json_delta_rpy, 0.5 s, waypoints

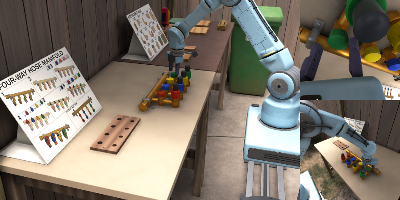R 543 -191 73, 0 0 -100, -70 71 0, 50. Camera 204 1311 662, 27 -86 -44, -95 -30 0

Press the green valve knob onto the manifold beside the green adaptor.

{"arm": {"position": {"x": -14.4, "y": 3.4, "z": 108.2}, "rotation": {"roll": -0.1, "pitch": -0.1, "yaw": 0.1}}}
